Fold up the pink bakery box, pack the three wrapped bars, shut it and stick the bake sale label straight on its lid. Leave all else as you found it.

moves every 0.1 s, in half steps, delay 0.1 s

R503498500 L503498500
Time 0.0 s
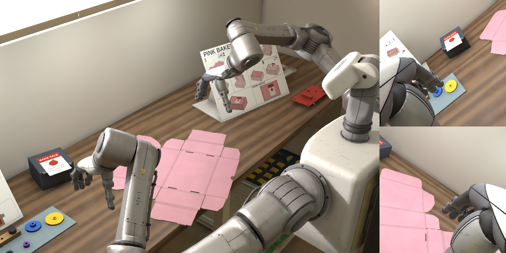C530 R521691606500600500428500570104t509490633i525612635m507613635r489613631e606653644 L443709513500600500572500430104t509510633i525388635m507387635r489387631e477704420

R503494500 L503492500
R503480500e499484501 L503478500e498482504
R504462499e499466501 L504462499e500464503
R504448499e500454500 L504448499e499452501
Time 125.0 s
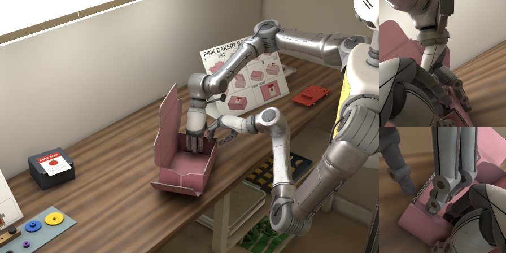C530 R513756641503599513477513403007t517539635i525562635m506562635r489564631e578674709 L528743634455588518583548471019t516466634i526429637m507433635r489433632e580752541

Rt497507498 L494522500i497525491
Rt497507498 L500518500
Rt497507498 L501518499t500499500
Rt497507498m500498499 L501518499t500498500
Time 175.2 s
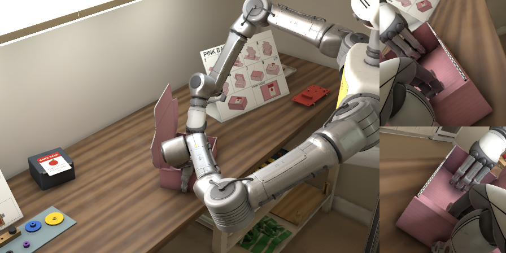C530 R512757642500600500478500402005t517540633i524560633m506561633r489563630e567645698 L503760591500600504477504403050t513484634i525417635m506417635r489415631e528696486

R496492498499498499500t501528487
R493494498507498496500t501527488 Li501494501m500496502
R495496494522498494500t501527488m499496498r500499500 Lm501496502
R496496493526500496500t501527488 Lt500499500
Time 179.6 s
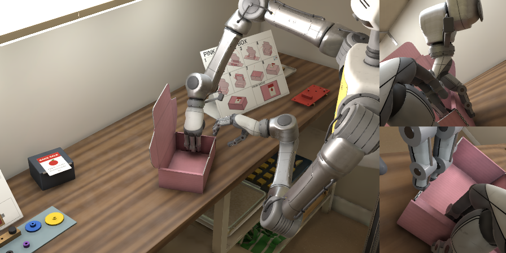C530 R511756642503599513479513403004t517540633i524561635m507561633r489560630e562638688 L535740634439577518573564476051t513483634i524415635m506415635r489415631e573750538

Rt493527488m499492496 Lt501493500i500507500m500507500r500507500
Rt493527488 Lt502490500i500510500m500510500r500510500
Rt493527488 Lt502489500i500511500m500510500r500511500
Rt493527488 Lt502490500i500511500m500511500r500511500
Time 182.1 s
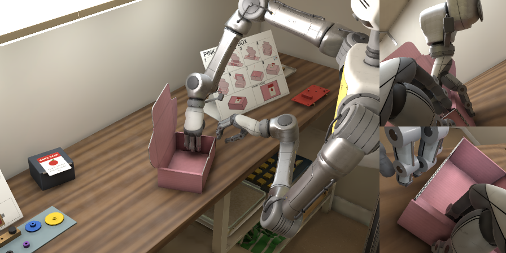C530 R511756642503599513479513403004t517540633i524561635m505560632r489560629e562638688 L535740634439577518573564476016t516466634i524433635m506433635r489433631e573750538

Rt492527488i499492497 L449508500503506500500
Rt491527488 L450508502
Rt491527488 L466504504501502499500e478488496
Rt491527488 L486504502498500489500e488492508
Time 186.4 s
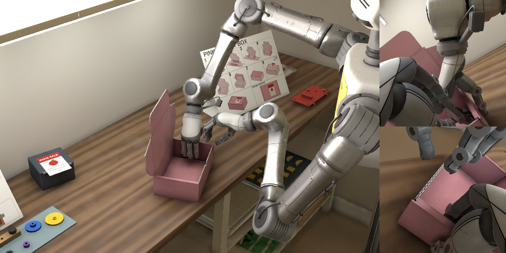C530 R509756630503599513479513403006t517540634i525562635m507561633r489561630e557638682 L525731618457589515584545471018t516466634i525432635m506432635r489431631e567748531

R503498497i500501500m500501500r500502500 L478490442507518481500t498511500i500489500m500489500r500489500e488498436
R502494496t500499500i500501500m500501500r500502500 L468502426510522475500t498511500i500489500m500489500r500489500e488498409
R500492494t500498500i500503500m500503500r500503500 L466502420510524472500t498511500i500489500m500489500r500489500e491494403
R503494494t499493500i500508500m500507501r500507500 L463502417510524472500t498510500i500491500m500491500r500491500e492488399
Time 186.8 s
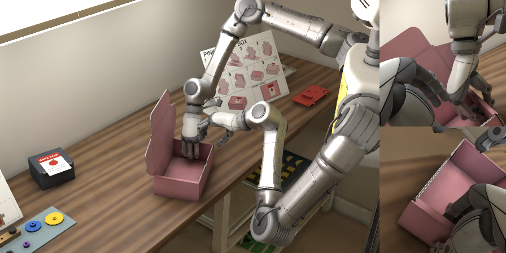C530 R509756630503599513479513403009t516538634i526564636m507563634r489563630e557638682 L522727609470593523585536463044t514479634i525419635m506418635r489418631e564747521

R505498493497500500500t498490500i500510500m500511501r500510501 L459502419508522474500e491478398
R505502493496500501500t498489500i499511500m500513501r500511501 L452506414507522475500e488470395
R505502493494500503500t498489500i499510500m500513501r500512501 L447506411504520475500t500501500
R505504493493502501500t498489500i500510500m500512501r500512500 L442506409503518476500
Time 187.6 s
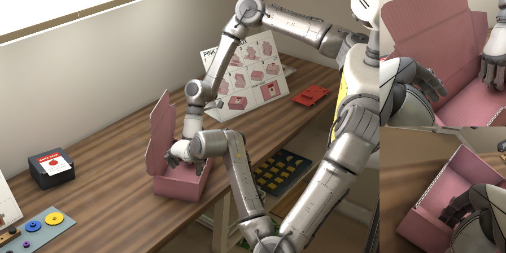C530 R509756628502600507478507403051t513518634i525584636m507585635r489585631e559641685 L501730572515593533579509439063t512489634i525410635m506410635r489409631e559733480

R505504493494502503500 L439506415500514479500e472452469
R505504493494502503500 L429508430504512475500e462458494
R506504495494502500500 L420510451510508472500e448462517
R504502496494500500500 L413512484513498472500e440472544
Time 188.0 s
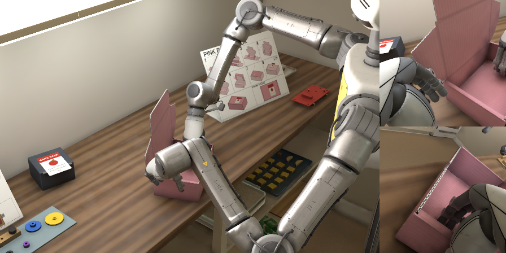C530 R510757625501600503477503403052t513517634i525585636m507585635r489585631e560645688 L488732554534589532572497431063t512489634i525410635m506410635r489409631e554723473

R503504494494500503500 L416514517516490472500
R503506497 L440510544517486474500
R506510500 L470506554514482479500
R506510500 L500502551511482488500
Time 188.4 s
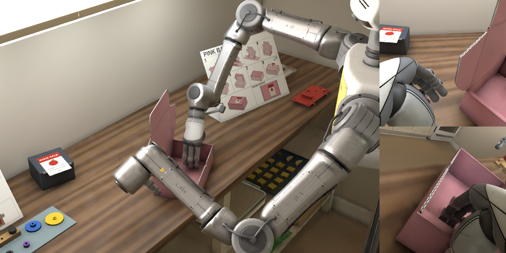C530 R510759624500600500477500403052t513517634i525585636m507585635r489585631e561648690 L471734555550575543573490433063t512489634i525410635m506410635r489409631e542718483

R506514500 L516498542507486493500
R504518502 L516498523504492496500
R504522502501500499500t500501499 L507500510501496499500
hold
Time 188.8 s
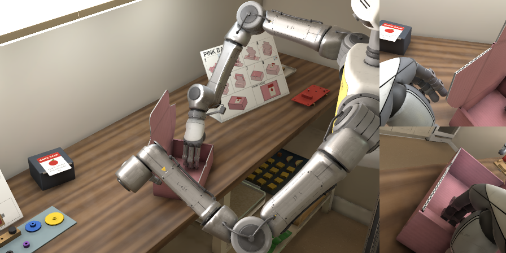C530 R510759624499600499476498403052t513516634i524584635m507584635r489585631e561650691 L472733564551568553579488440063t512489634i525410635m506410635r489409631e543722487

Ri501502501m500501501
hold
Rt500502500
Ri501503501m499502501
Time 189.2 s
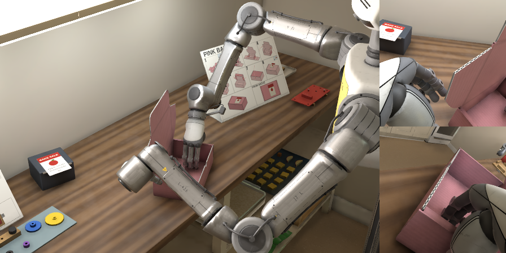C530 R510760624500600497476497403052t513516634i525583635m507584635r489585631e561651691 L472734564550568553579488440063t512489634i525410635m506410635r489409631e544722487

Rt500503500m499502502
L500498503
Ri501504501m499502502 L500500503
Rm499503502 L500500503
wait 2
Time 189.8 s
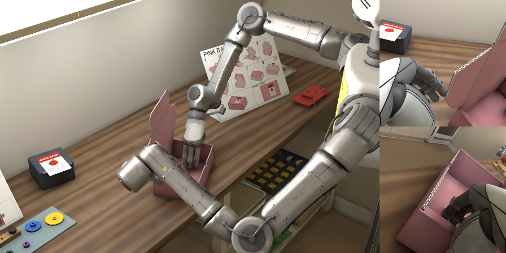C530 R510760624499600497476497403051t513516634i525584635m506584635r489585631e561651691 L472734565550568553579488440063t512489634i525410635m506410635r489409631e544722487

Rt500503500i501504501 L506498503
L515496502500502500500
Ri501505501 L530496494
Rm499503502 L542496484
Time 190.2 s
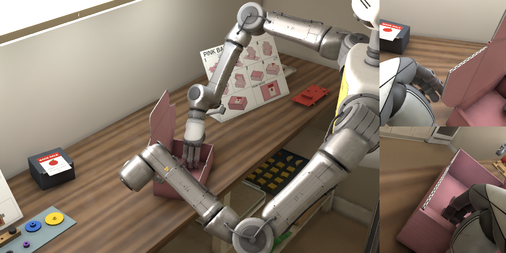C530 R510760624499600497477497403051t513517634i525584635m506584635r489585631e561651691 L474733565551568552579488440063t512489634i525410635m506410635r489409631e544723487

Ri502505501 L549500483
Rt500503500 L547502490
L530502497
Rm500503502
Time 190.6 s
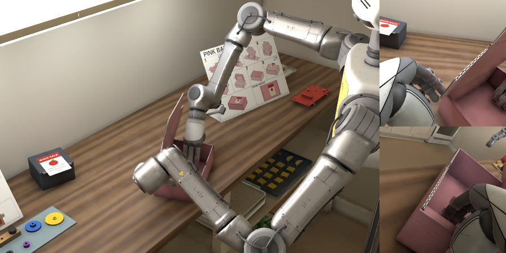C530 R510760624499600497476497403051t513517634i525584635m506585635r489585631e561651691 L484734562550569553579488440065t512489634i524407635m506410635r489409631e551726481

Ri501505501 L504500502i501504501
Rt500503500 Li501505501
Ri500506501 L506500503
L520502501500500500500
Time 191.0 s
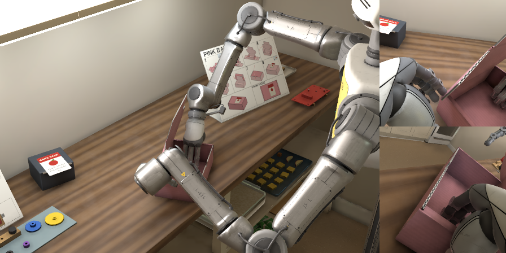C530 R510759624499600497476497403051t513517634i526584635m506585635r489585631e561651691 L484734562550569553579488440064t512489634i525408636m506410635r489409631e552726480

L534504499500498500500i501505500
L538500501500498500500
Rm500502502 L535494506501498501500i501506500
Ri499506501 L532486514501498504500
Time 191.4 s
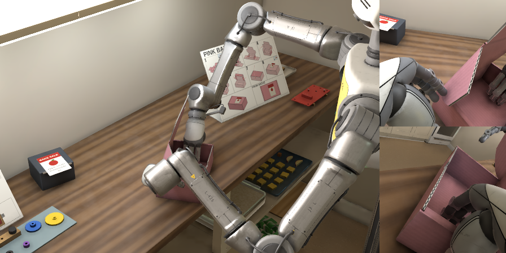C530 R510759624499600497477497403052t513518634i526585636m507586635r489585631e561651691 L490734561549569554580488442064t512489634i524409636m506410635r489409631e556729478

Rt500501500 L530478521501496507500
Ri498503500 L522470531498494513500
Rm499501502 L514468539495490518500
L502472547490488522500
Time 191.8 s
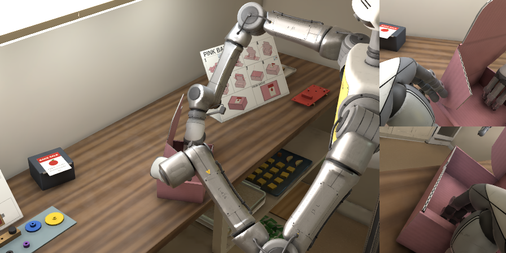C530 R510759624499600497477497403052t513518634i525586636m507586635r489585631e561651691 L495729565540573555584494446062t512489634i524413636m506410635r489409631e560731476

Ri499502500 L492478553487488528500i501499499
Ri499501500 L484484557484488530500
L480488556481486530500i502496500
Rt500501500i499500500m500501502 L475494552479486530500i502495500
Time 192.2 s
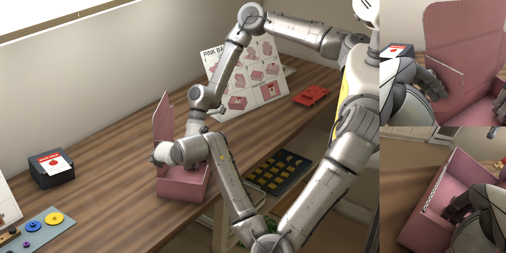C530 R510759624499600497477497403053t513517634i525587636m506585635r489585631e561651691 L492726575520584550589506455061t512489634i525415635m506410635r489409631e557732482

Rm500501502 L470500551477490529500i501495500
Rm500501502 L466506546476492527500i500495500
Ri500499500 L465512542476492527500m501497501
L467516535477492526500i499499501
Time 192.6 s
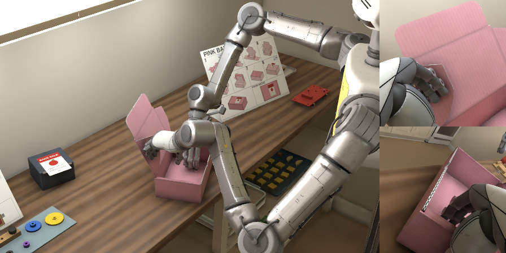C530 R510759624499600497477497403053t513517634i524587635m506585635r489585631e561651691 L484727583498593536590517461063t512489634i526409635m506412635r489409631e550732492

R504522504i500498500 L470520530479494524500m501496501
L476518524482496519500i499501500m501496500
Ri500497501 L482518516487498512500
L488512508493500507500r500499500
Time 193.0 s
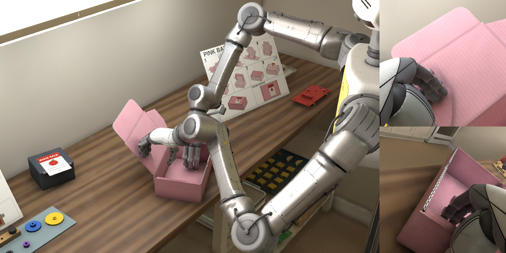C530 R510760624499600497477497403053t513517634i524587635m506585635r489585631e561651691 L478730588483596522589525462063t512489634i525409635m507411635r489409631e547732499

L497504503499502501500m500496500
Ri500496500m501501502 L515488487509508489500
L531474472517514477500m500496501
Ri500495500 L533474465517514477500m500497501
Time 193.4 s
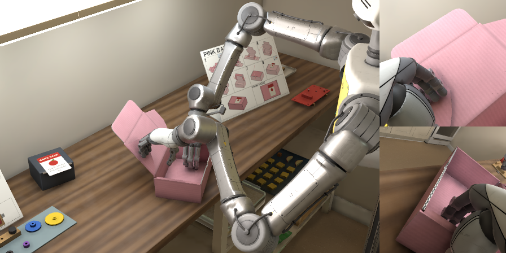C530 R510759624499600496477496403053t513517634i525587636m507585636r489585631e561651691 L480729587486596525588523459064t512489634i525409635m507409635r489409631e547731499

Rm500500502 L529484466514512482500
L526490469512512484500
Ri500495499 L524492470509514483500m499500500
L519494470509514483500
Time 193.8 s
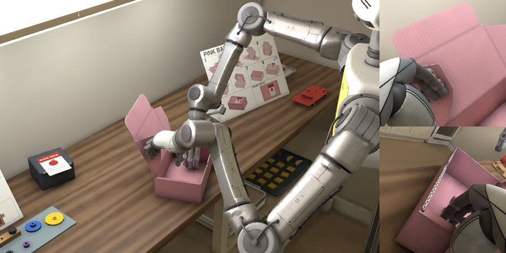C530 R510759624499600497476496403052t513517634i525586636m507584636r489585631e561651692 L487726580501594535587517453065t512489634i525409635m507407636r489409631e550730489

Rt500502499i500494499 L512496468508514485500m499501500
Rm500501502 L509500465508514485500m500502499
L508500464508516485500
Rm500502502 L503498449503524489500
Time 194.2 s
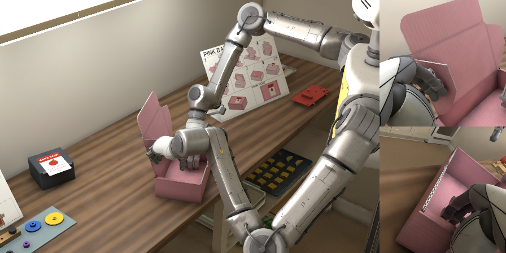C530 R510760623499600497477497403052t513516634i525584635m507584635r489585631e561651692 L490726573515590540583510445064t512489634i525409635m506408635r489409631e552727481

Ri499497500 L497496440498530491500
L497494457496522496500
hold
Rt500503500
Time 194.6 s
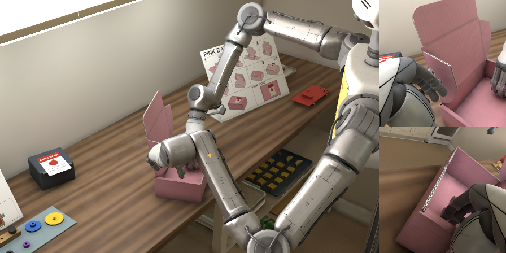C530 R510760623499600497477497403052t513516634i525584635m507584635r489585631e561651692 L490725563526590536573506432064t512489634i525409635m506409635r489409631e552720472

hold
Rm500502502
Ri499497500
L511502498496504504500
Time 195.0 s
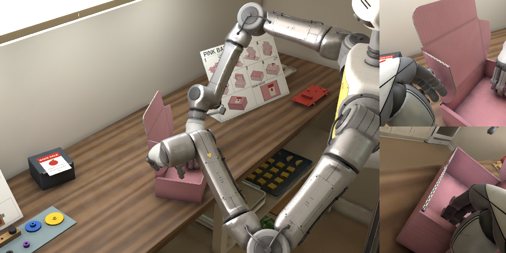C530 R510760623499600497477497403052t513517634i525584635m506585635r489585631e561651691 L490725564526590536573506432064t512489634i525409635m506409635r489409631e552720472

L534504493487514509500e503494489
Rt500503500 L550504493479522513500e501490486
Rt500503501i500498501 L554506500478524514500
L547510522479526516500
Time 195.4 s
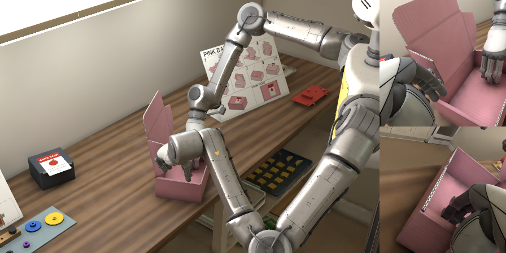C530 R510760623499600497477497403052t513517634i525584635m506585635r489585631e561651691 L498726562522595524565504424064t512489634i525409635m506409635r489409631e552719470

L535516554481526517500
Rm500502502 L524520581483526520500
L516524596488526519500
Ri499498500 L508538598489524518500
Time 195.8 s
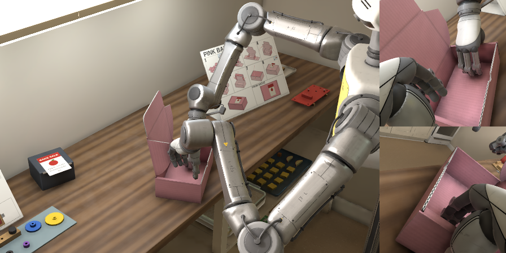C530 R510759624499600497477497403051t513517635i525584636m507585635r489585631e561651691 L504730573512599507549501413064t512489634i525409635m506409635r489409631e547718475

Rt501503499 L502556589492520515500
L499572571495516512500
L496582549498512510500
L494582529498508507500
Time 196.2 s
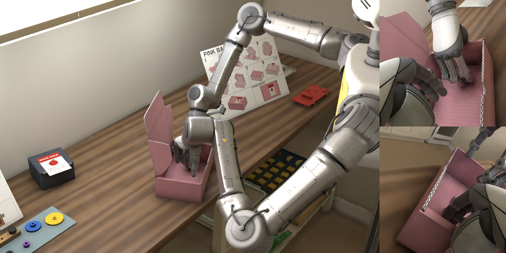C530 R510759624499600497477497403051t513518634i525585636m506585635r489585631e561651691 L504742590502600500536500407064t512489634i525409635m506409635r489409631e542722490

Rt500502500 L495572512
Ri500498500 L498558504
Ri500498499 L500544500
L500532500
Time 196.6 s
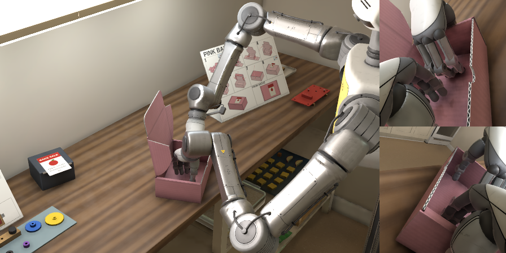C530 R510759624499600497477496403051t513517634i525585636m506585635r489585631e561651692 L503756593500600500534500406064t512489634i525409635m506409635r489409631e546728493

L500520500
Rm500501502 L500514500
Rt500502499 L500514500m500500501
L501518499
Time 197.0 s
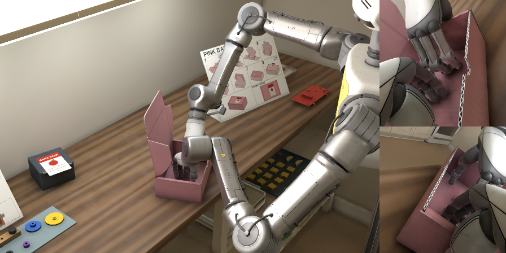C530 R510760624499600497477497403052t513517634i525585635m506585635r489585631e561651691 L503759593500600500534500406064t512489634i525410635m506409635r489409631e548730493

L501522499
hold
Lt500498500
Ri500497501
Li501499501
Rt500502501 Li501498501
R504518504t499497501i500502501m501505503r500504500 Lt500497501m501498502
R503510503t499494500i500505500m501508502r500506500
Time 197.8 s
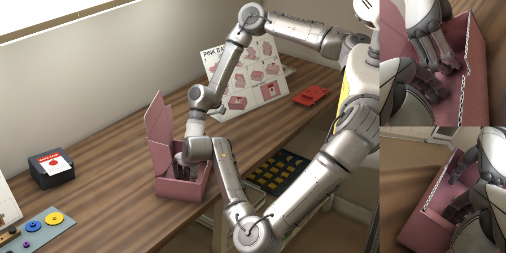C530 R510759624499600497476497403052t513517634i525585635m506585635r489585631e561651691 L503759593499600501534501406064t512490634i525410635m506410635r489409631e548730493

R504490507506502495500t499494500i500506500m501509502
R504458513506504492500i499506500m500509502 Lm500498501
R499424520505508490500i500502500m500504500 Lt501496500i501496500m500497501
R500402527503514489500m499498498 Lm500496501
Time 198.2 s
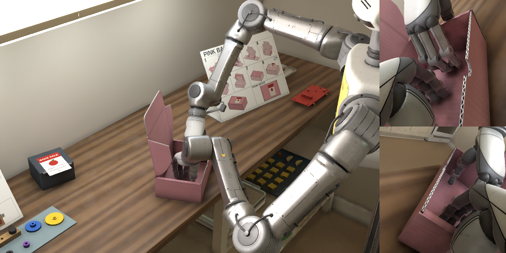C530 R511756626502600499475499403065t512511634i525590636m507594638r489591631e561646690 L503759593499600501535501406063t512490634i525412636m507411635r489409631e548730493

R501412537499520484500m500496498 Lt501496500m500496501
R499440547494526481500e523458514 Li500496500m500496501
R496466555491530481500e525490528 Li500496500e511510503
R496482558491530481500e526506535
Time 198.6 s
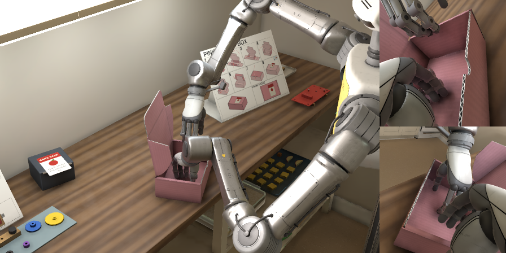C530 R511738633511599497462502408064t512511634i525591636m507591636r489591631e566630691 L503759593499600501534501406063t512489634i525410636m507409635r489409631e548730493

R499488555491532481500e526518538
R497490554491532481500e529522541 Lm499496501
R497488554490532482500e529520538
R497488554490532482500e531520537 Lt501496500
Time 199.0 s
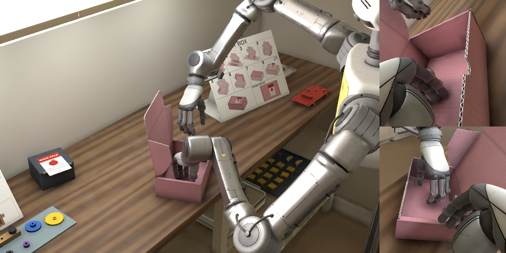C530 R511735644523596486441502419064t512511634i525591636m507591636r489591631e573632700 L503759593499600501534501406063t512489634i525410636m507410635r489409631e548730493

R496490552490532482500e529526536
R493492549490532482500e527528533
R485496543488532481500e518536526 Li500495499
R476498533487532482500 Lm500495501
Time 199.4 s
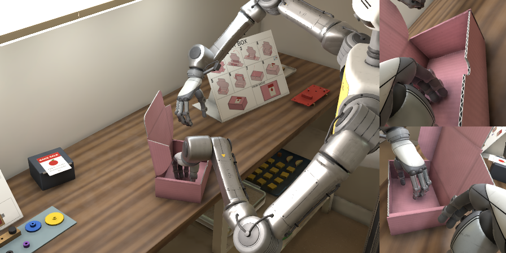C530 R510732654530591473424505435064t512511634i525591636m507591636r489591631e579637708 L503759593499600501534501406063t512489634i525410636m506410635r489409631e548730493

R468504521487530485500
R458506511485532486500 Lt501495501i500501501
R455510503484532488500 L502522496i500503501
R450510499484532488500 Lm500494502
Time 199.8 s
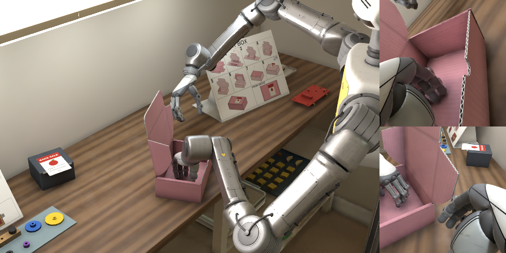C530 R504732659532584456412509453064t512511634i525591636m507591636r489591631e579643709 L503759593499600500534500406066t512490634i525406635m506410635r489409631e548730494

R454510491485530489500 Lt500496500i500502500m500497501
R460510474483530491500 Lt500493499i500504500m500500501
R474510462483526493500 Lt501487499i500507500m500502500
R487506455488520495500 Lt501482499i499510500m500504500
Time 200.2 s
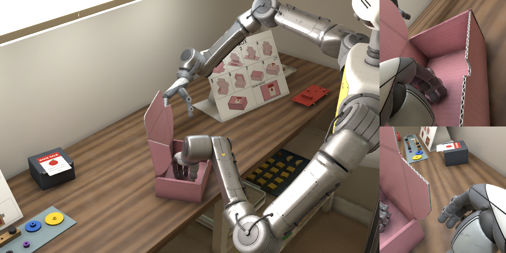C530 R494734657528575439405513472064t512511634i525591636m507591636r489591631e576649708 L503759593499600500534500406066t512490634i525406635m506411635r489409631e548730494

R496502466493512498500 Lt501484499i499509500m500503500
R500500482 Lt501486499i499507500m500502500
R500500494 Lt500491500m500499500
Lt500496500i500504500
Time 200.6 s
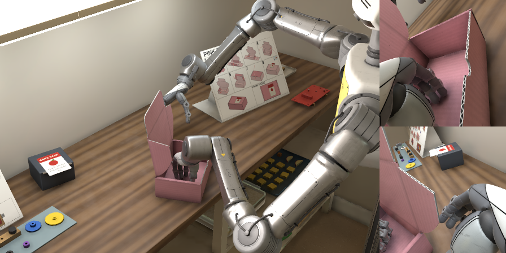C530 R492735650523570432403514481064t512511634i525591636m507591636r489591631e576651708 L503759593500600500534500406059t513486634i525409635m506413635r489409631e548730494

Lt500498500i500503500m500498500
Lt500499500i500502500
Lt500500501m500498501
R499500499 Li500501501m500498501
R497500497 Lt500500501
Lt500501500
Li501500500m500498500
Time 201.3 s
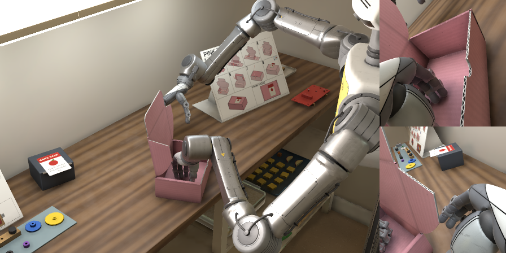C530 R492735650523570432403513481064t512511634i525591636m507591636r489591631e576652708 L503759594500600500534500406059t513486634i524410635m506412635r489409631e548730494

hold
R501500499 Lt500501500
R505498493497500500500
R513496488494500503500 Lm500498501
R530494489
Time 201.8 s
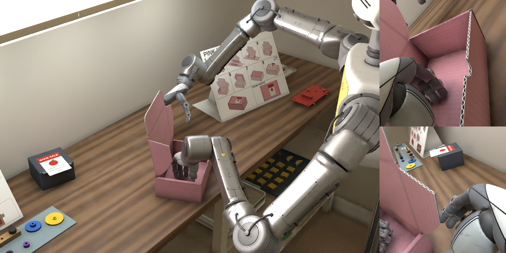C530 R492735649523570432403513481064t512511634i525591636m507591636r489591631e576652708 L503759594500600500534501406060t513487633i525410635m506411635r489409631e548730494

R546492494
R549492491
R547496487
R530498489
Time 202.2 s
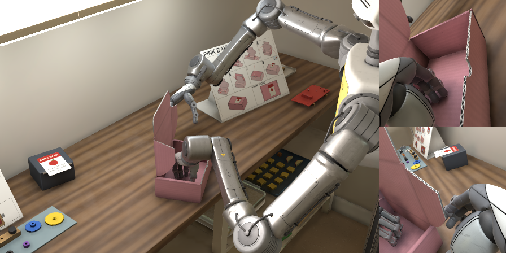C530 R500733647522569431403512481065t512511634i525593636m507591636r489591631e582651713 L503759594499600500534501406060t513487633i525410635m506411635r489409631e548730494

Ri500496500
Ri501494500
hold
R502500496i501493500
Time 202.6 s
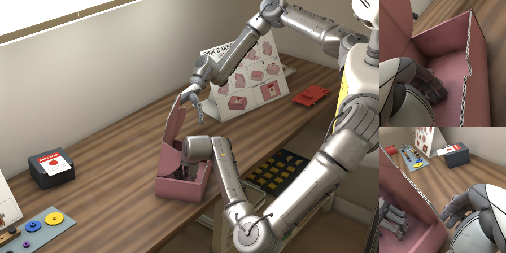C530 R503733646522569431403512481066t512511634i525594636m507591636r489591631e585650715 L503759594499600501534501406060t512487633i525410635m507412635r489409631e548730494

R510506493500500500500
R519512491i500492500
R517510492
Ri499492499
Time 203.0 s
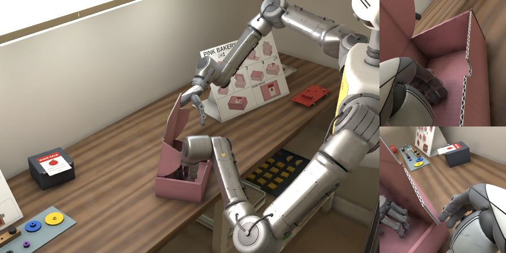C530 R506734645521569431402512481065t512511634i525592636m507591636r489591631e586651716 L503759594499600501534501406060t513487633i525410635m507412635r489409631e548730494

hold
hold
R516492485500500500500
R530484473500502503500
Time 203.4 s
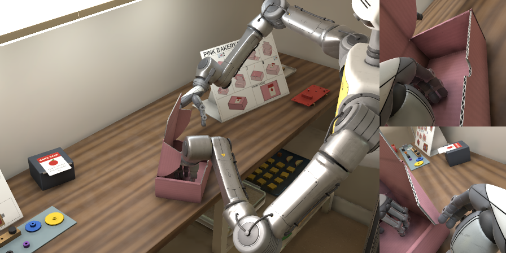C530 R506735645521569430402512482063t512511634i524589635m507591636r489591631e587652716 L503759594499600501534501406060t512487633i525410635m507412635r489409631e548730494

R529476469501504504500
R519472467503506506500i501498501
R500468465508508509500
R488470463512510513500i502500501
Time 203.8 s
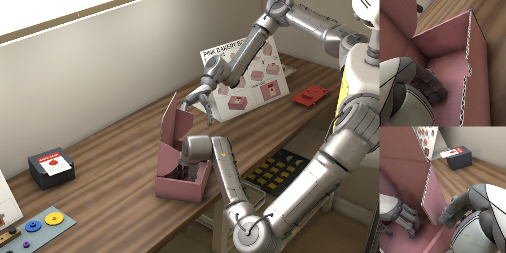C530 R511730639516571431401508486062t512511634i524587635m507591636r489591631e592651719 L503759594499600501534501406060t512487633i525411635m507412635r489409631e548730494

R477474459519512518500i502501500
R472482458525514518500i501503500
R468488459529514520500i501504500
R464494460530514519500i501505500
